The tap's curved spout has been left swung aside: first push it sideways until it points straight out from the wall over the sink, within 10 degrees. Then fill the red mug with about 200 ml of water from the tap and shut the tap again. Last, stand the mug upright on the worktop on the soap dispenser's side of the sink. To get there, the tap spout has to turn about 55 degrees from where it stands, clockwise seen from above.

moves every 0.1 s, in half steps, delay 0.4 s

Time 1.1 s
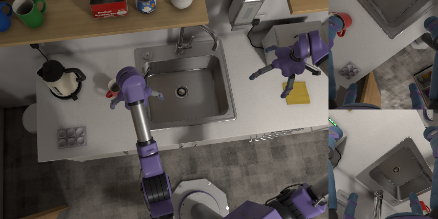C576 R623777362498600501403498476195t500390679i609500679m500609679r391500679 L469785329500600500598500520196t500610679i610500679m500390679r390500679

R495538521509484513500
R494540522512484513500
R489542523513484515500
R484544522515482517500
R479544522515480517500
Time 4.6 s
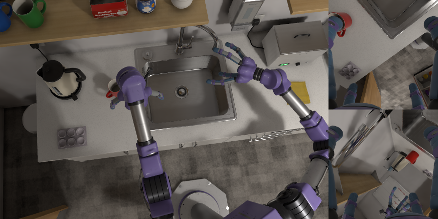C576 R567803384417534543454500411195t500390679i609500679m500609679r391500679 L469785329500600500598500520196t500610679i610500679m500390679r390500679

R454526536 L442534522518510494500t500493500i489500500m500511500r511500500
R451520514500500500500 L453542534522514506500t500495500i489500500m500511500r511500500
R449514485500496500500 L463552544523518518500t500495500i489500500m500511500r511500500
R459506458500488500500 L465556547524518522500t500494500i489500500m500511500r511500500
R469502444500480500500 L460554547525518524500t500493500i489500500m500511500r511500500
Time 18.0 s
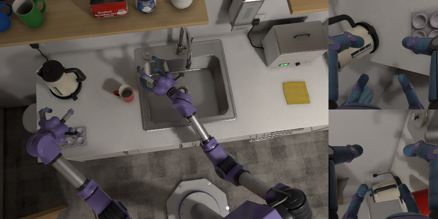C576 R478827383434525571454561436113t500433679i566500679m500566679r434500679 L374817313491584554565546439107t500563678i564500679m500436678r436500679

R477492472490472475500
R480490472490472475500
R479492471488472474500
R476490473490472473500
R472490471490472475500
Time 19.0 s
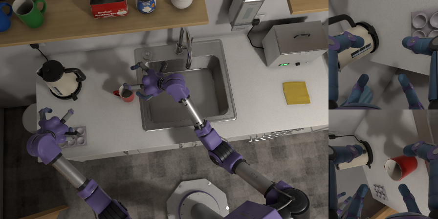C576 R463823366429566527520555419113t500433679i566500679m500566679r434500679 L374817313491584554565546440107t500563678i564500679m500436678r436500679

R477522485496488491500
R480528492
R487524499499498498500
R493516500
hold
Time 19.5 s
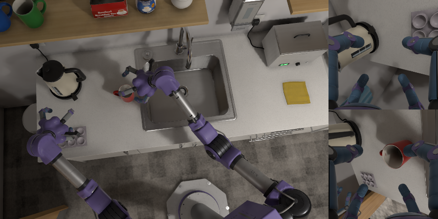C576 R457823358438578510544545422113t500433679i566500679m500566679r434500679 L374817313491584554565546439107t500563678i564500679m500436678r436500679

hold
hold
hold
R495518504
R490536507
R488552511
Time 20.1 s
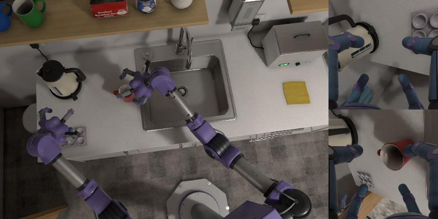C576 R454828358439579508546543423113t500433679i566500679m500566679r434500679 L374817313491584554565546439107t500563678i564500679m500436678r436500679

R487558512
R487562509
R488560507
R491552504
R494542502
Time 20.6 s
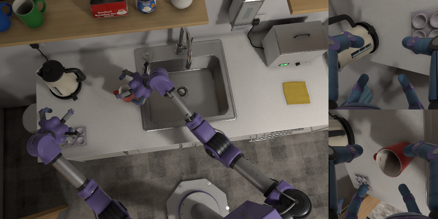C576 R452836359439579507546543423113t500433679i566500679m500566679r434500679 L374817313491584554565546440107t500563678i564500679m500436678r436500679

R496534501
R497524500
R498512501
hold
hold
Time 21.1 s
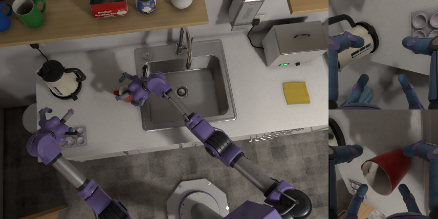C576 R450849361439579507546543423113t500433679i566500679m500566679r434500679 L374817313491584554565546440107t500563678i564500679m500436678r436500679

Rt500506500i494500500m500494500r506500500
Rt500512500i488500500m500488500r512500500
Rt500512500i488500500m500488500r512500500
Rt500513500i488500500m500488500r512500500
Rt500513500i488500500m500497500r500500499
R500500500t500502499i496500499m500496499r504500499
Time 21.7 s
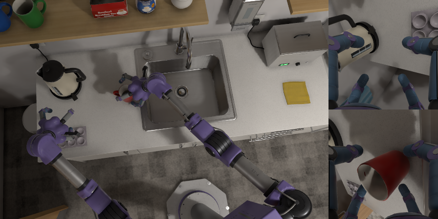C576 R449852361439579508546543423111t500435679i565500679m500565679r435500679 L374817313491584554565546440107t500563678i564500679m500436678r436500679

Rt500511495i483500493m500479493r521500493
Rt500522490i468500486m500463485r538500486
Rt500528488i461501482m500457481r543500481
R500490500
R501482502t500526489
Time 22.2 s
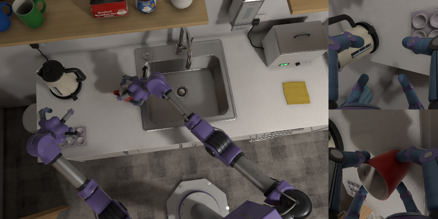C576 R449852361439579508546543423084t500451680i550500679m500554679r445500679 L374817313491584554565546439107t500563678i564500679m500436678r436500679

R503470500t500525489i461502482r540498483
R504464499
R504460499i461503482m498458481
R502464499
R502476499
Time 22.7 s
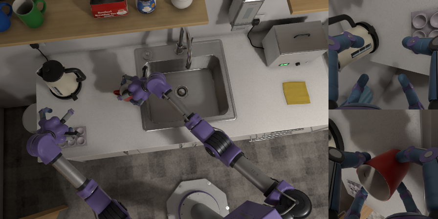C576 R450850361439579508546543423078t500453677i548499678m501551678r450501677 L374817313491584554565546439107t500563678i564500679m500436678r436500679

hold
hold
hold
Ri461504482r540497483
R501488502500502500500
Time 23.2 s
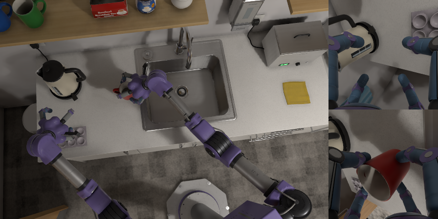C576 R450842360439579508546543423078t500453677i548499678m500551678r450501677 L374817313491584554565546439107t500563678i564500679m500436678r436500679

R504470502500504500500
R511466502499510498500
R521482502496518495500
R535502504495526494500
R547512508496532495500
R566518509498534497500
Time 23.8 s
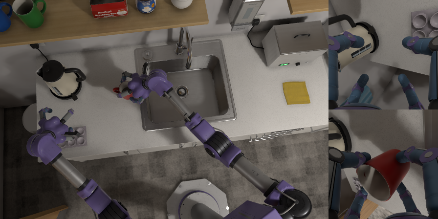C576 R451839361439579508545543422078t500453677i548500678m500551678r450501677 L374817313491584554565546439107t500563678i564500679m500436678r436500679

R584522510499532498500
R597524511500532500500
R603524512500532500500t500524490i462505482r540497483
R597532511500534500500
R592544515500534500500
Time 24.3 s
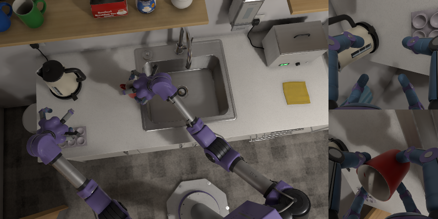C576 R462839362446581520526540412078t500453677i548500678m500551678r450501677 L374817313491584554565546439107t500563678i564500679m500436678r436500679

R586556519499528498500
R579566524499522498500
R576572529500520500500
R572572531500518500500
R575566535500518500500
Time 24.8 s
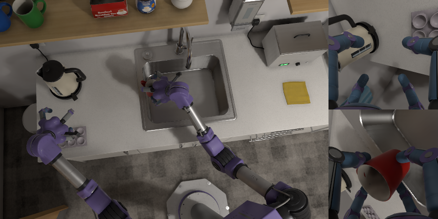C576 R487847366454581536498540408078t500453677i548500678m500551678r450501677 L374817313491584554565546440107t500563678i564500679m500436678r436500679

R576566534500518500500
R575566532500518500500
R572562531502516499500
R566558529502514499500
R558554525500512500500
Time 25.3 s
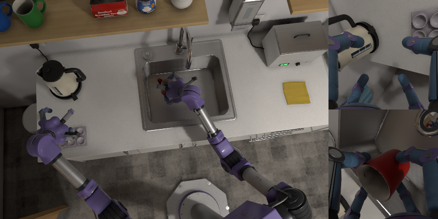C576 R508866374461581543482539410078t500453677i548500678m500551678r450501677 L374817313491584554565546440107t500563678i564500679m500436678r436500679

R541550519500508500500i462506481m500458480r540496483
R524546510500504500500
R511542502
R503532500
R500524500
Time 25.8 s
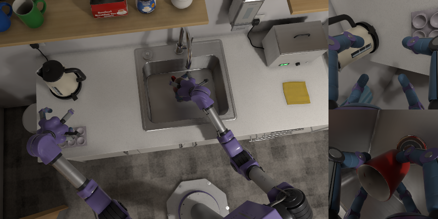C576 R526882382467581548469539413078t500453677i548500678m500551678r450501677 L374817313491584554565546440107t500563678i564500679m500436678r436500679

R499516498
R502510499
R500506500
R500504500
hold
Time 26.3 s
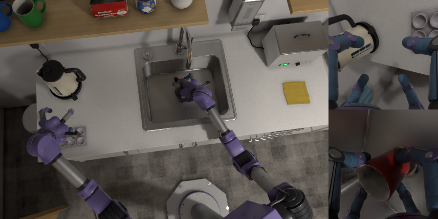C576 R529893384468581549468539414078t500453677i548501677m499551678r449500677 L374817313491584554565546440107t500563678i564500679m500436678r436500679

hold
R500502500
R500504500
R500508500i462506482m502458480r540498483
R500498500
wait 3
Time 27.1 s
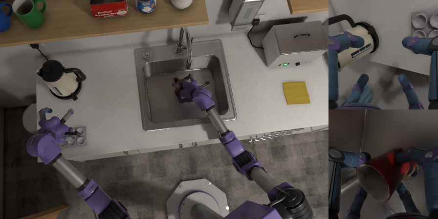C576 R529895384468581549468539414078t500453677i548501677m499551678r449500678 L374817313491584554565546440107t500563678i564500679m500436678r436500679

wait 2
R500500500t500519493i469503487m502465485r533498487
Rt500507498i488502496m501486496r513499497
Rt500499500i501500500m500501500r499500500
Rt500497500i503500500m500503500r498500500
Rt500496500i504500500m500504500r496500500
Rt500486501i514500501m500512500r488499500
Rr487499500
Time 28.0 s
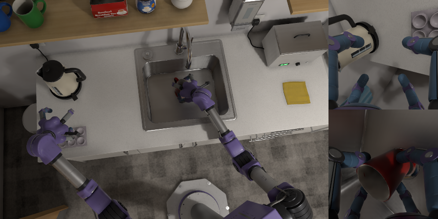C576 R529895384468581549468539414080t500452677i548500678m499552678r448501678 L374817313491584554565546440107t500563678i564500679m500436678r436500679

Rm501506501r493499501
Rm501501500
Rr501500500
R500498500t500499500
R500482497r501500500
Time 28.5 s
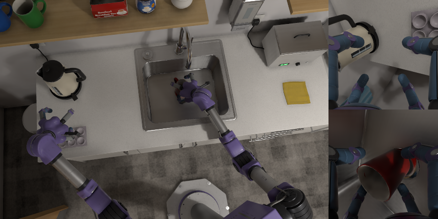C576 R529895384468581549468539414106t500438678i562500679m499564678r435500678 L374817313491584554565546440107t500563678i564500679m500436678r436500679

R504460495
R507438493
R508424494t500504500i496500500m500496500r505500500
R515416511501500502500t500511500i488500500m500488500r512500500
R524414532502500503500t500511500r512500500
R532414551502500503500t500511500i488500500m500488500r512500500
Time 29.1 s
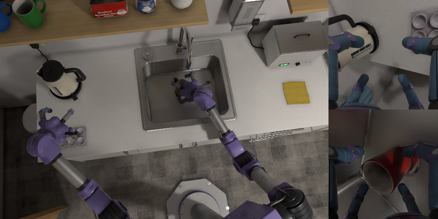C576 R530889383468581549468539414107t500436678i564500679m500564679r436500679 L374817313491584554565546439107t500563678i564500679m500436678r436500679

R536414563504498505500t500511500i488500500m500489500r512500500
R538418566505498506500t500511500i489500500m500489500r512500500
R538420569505500506500t500511500i488500500m500488500r512500500
R531416566505500504500t500511500i488500500m500488500r513500500
R521412564506502501500t500511500i488500500m500488500r512500500
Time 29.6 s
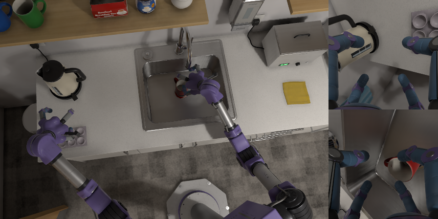C576 R535867390466579551467540415080t500450678i550500679m500550679r450500679 L374817313491584554565546440107t500563678i564500679m500436678r436500679

R515410558506502498500t500503499i495500498m500495498r505500498
R510410555506504498500t500511495i483500492m500483492r518500491
R508416549506504498500t500502500i496500499m500496499r505500499
R508426541t500511496i485500494m500485494r515500494
R507438537503502498500t500517491i476500487m500477487r523500486
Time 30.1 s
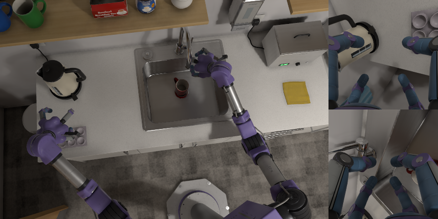C576 R543844407464576554465543417044t500468679i532500679m500532679r469500679 L374817313491584554565546440107t500563678i564500679m500436678r436500679

R506450532503502498500t500498501i502500502m500503502r498500502
R500474524t500489507i515500509m500515509r483500509
R495496521t500488507
R495506514
Ri503500501r497500501
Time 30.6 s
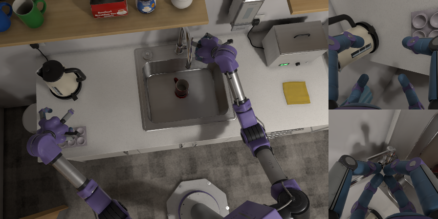C576 R546824419466575557464546419007t500485671i510500669m500512669r490499668 L374817313491584554565546440107t500563678i564500679m500436678r436500679

hold
hold
hold
R494512509
R488524521
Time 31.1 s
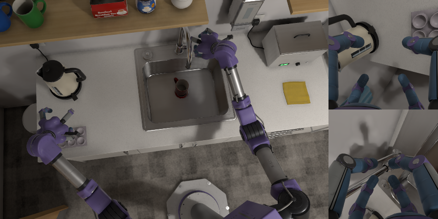C576 R545823423467574558464547419037t500471679i528500679m500528679r472500679 L374817313491584554565546440107t500563678i564500679m500436678r436500679

R483534527
R483534527
R486532525
R488526524
R490520517
R492514513
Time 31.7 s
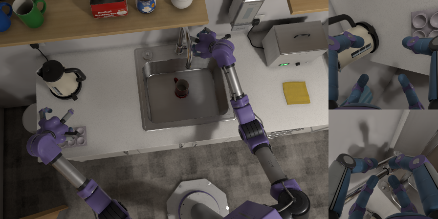C576 R543827426467575558464547419037t500471679i528500679m500528679r472500679 L374817313491584554565546440107t500563678i564500679m500436678r436500679

hold
R500502503
R500500500
Rt500506500i494500500m500494500r506500500
Rt500512500i487500500m500488500r512500500
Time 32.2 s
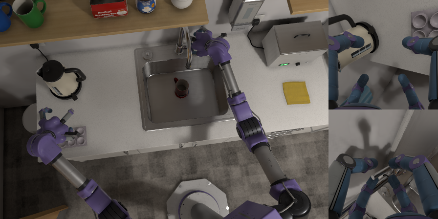C576 R540834432467575558464547419037t500471679i529500679m500528679r472500679 L374817313491584554565546440107t500563678i564500679m500436678r436500679

Rt500512500m500488500r512500500
Rt500507497i488500495m500488495r511500495
Rt500514491i478500485m500477485r523500485
Rt500514490i477500484m500477484r526500483
R504498499t500513492i486500490m500482488r523500485
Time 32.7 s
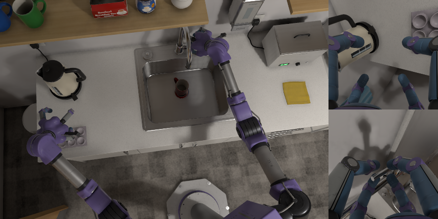C576 R540834432467574558464547419022t500480679i521500680m500521680r479500679 L374817313491584554565546440107t500563678i564500679m500436678r436500679

R505498489t500520486i477500482m500472479r534500475
R506500478t500522485i475500481m500470478r536500473
R508502470t500522484i475500481r536500472
R508506467t500522484m500473479r537500471
R507506473m501475481
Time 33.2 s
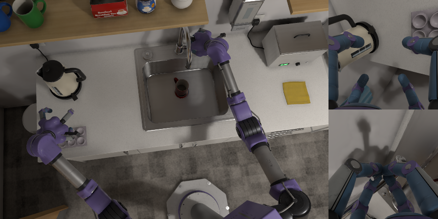C576 R539835432467575558464547419008t500485677i509500673m500513675r482500678 L374817313491584554565546440107t500563678i564500679m500436678r436500679

R506506478t500516489i481502486m501479484r529498480
Rt500505497i494501496m500493496r510498495
R501500494500500500500t500499500i503501501m500503502r494496503
Rt500495501i508501502m500509502r491496503
R497498502t500490501i516502504m501515503r488496502
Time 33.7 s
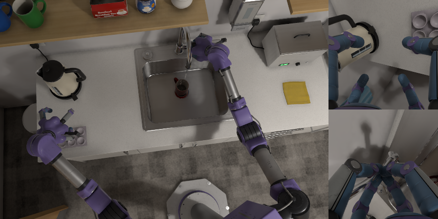C576 R540836425467574558464547419002t500486676i505498671m499508673r484504677 L374817313491584554565546439107t500563678i564500679m500436678r436500679

R500498503t500490501i517502505m501515503r489495501 L500500500
R500500503t500492502i514502505m501512504r492497501
R500500503i508501503r497499500
R501498502500502500500i505501502m500503501r499500500
R509492499500510500500
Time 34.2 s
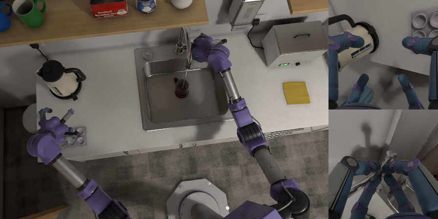C576 R541836424467574558464547420022t500477677i516498674m499519675r476502678 L374817313491584554565546440107t500563678i564500679m500436678r436500679

R516486495500520500500m500501500
R516482495500522500500
R515484497500520500500
R512492499
Rr504499499
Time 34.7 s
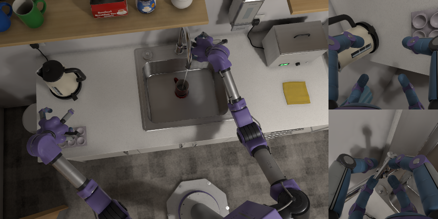C576 R542835425470574560460547421037t500471679i528500678m500528678r471500679 L374817313491584554565546439107t500563678i564500679m500436678r436500679

Rr506499498 L500500500
Rr507499498
Rr508499497
Rr509499497
Rr510499496
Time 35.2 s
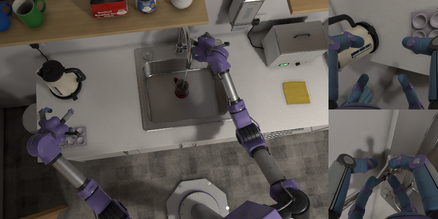C576 R545832424476574563452547426037t500471679i528500678m500528678r466500680 L374817313491584554565546440107t500563678i564500679m500436678r436500679

Rr510499496
Rr511499496
hold
Rr512499495
Rr512499495
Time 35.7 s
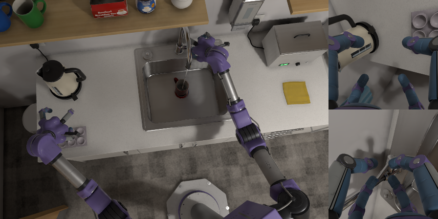C576 R544832424476574563452547426037t500471679i528500678m500528678r467500680 L374817313491584554565546439107t500563678i564500679m500436678r436500679

Rr513499494
hold
Rr514499494
hold
Rr514499494
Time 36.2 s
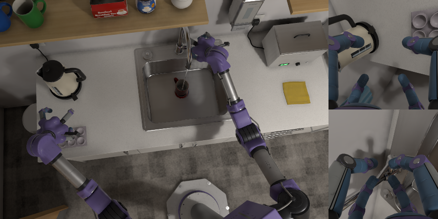C576 R544832424476574563451547426037t500471679i528500678m500528678r468500680 L374817313491584554565546439107t500563678i564500679m500436678r436500679

Rr515499493
hold
hold
Rr516499493
hold
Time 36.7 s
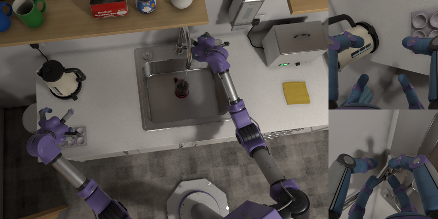C576 R544832424476574563451547426037t500471679i528500678m500528678r469500680 L374817313491584554565546439107t500563678i564500679m500436678r436500679

Rr516499492
Rr516500492
Rr517500492
hold
hold
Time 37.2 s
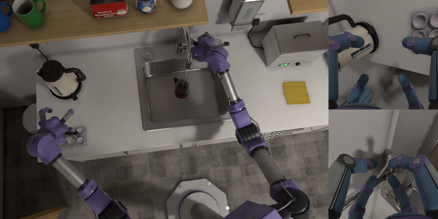C576 R544832424476574563451547426037t500471679i528500678m500528678r469500680 L374817313491584554565546439107t500563678i564500679m500436678r436500679

hold
Rr518499491
hold
hold
hold
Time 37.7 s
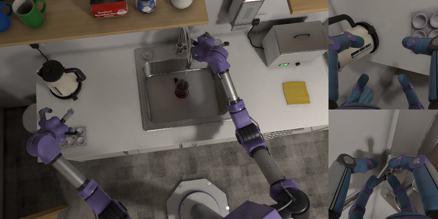C576 R544832424476574563451547426037t500471679i528500678m500528678r470500679 L374817313491584554565546439107t500563678i564500679m500436678r436500679

Rr518500491
Rr519500491
hold
hold
Rr519499491
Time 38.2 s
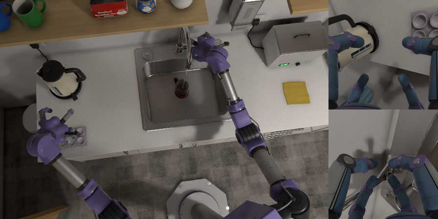C576 R544832424476574563451547426037t500471679i528500678m500528678r470500679 L374817313491584554565546439107t500563678i564500679m500436678r436500679

hold
hold
hold
hold
Rr518499490
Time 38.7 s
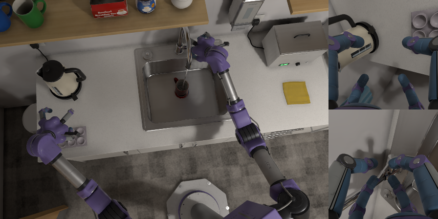C576 R544832424476574563451547426037t500471679i528500678m500528678r471500679 L374817313491584554565546439107t500563678i564500679m500436678r436500679

hold
R508500501
R506490518500496497500
R503482535502488499500
R496480542500482500500r509501496
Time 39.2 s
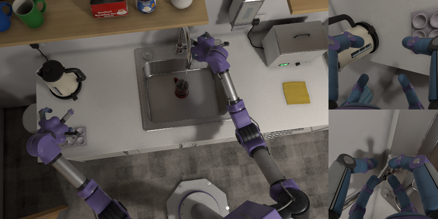C576 R544832424476574563451547426037t500471679i528500678m500528678r471500679 L374817313491584554565546439107t500563678i564500679m500436678r436500679

R495482544500482500500r490501506 L500500500
R492488540501488502500r485501508
R494492532501492502500m494492498r486501507
R495496524m494491497
R496496515m493490497
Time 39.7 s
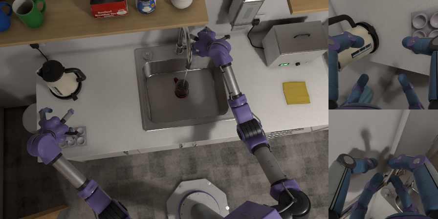C576 R544829431472575560459547422043t500471679i528500678m504535680r488499670 L374817313491584554565546440107t500563678i564500679m500436678r436500679

Rm492489496 L500500500
R497498507504502502500m491487496r499500500
hold
R496498508m490485495
Rm489484494
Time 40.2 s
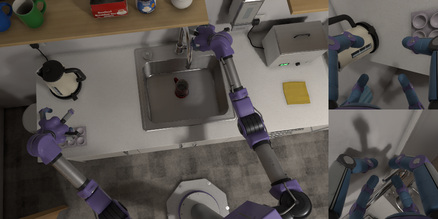C576 R543828436468575558464546419044t500471679i528500678m505535680r472500679 L374817313491584554565546440107t500563678i564500679m500436678r436500679

Rm488483494
R498494501m488482493
R502488486m487481493
R508484467t500488500i513500500m489495493r488500500
R513488446t500476500i525500500m495516496r476500500 L500500500
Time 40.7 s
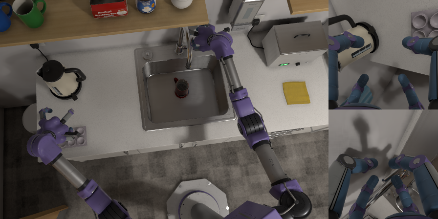C576 R543828436468575558464547419043t500471679i528500678m504534681r472500679 L375817313491584554565546440107t500563678i564500679m500436678r436500679

R509512437t500472500i534500500m504539502r466500500
R499546437498498501500t500476500m508536505
R491570437496498501500i515500500m508524503r485500500
R491576433494498502500r494500500
R491576430495498504500
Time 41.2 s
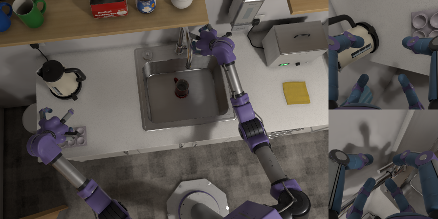C576 R545825427468574559462548421061t500454679i545500679m491534674r456500679 L374817313491584554565546439107t500563678i564500679m500436678r436500679

R494578430495498504500
R489576431496498501500
R481570427494498499500
R473562426493500497500
R467554430494502495500
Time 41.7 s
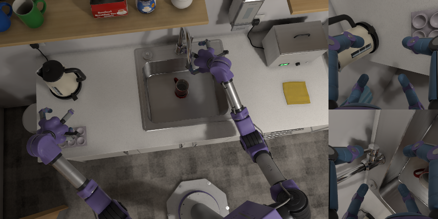C576 R543843410467575557462545419110t500435679i565500679m499564678r435500679 L374817313491584554565546439107t500563678i564500679m500436678r436500679

R464548437494502492500
R466542443494502492500
R472534451495502494500
R478528459496502495500
R483526470
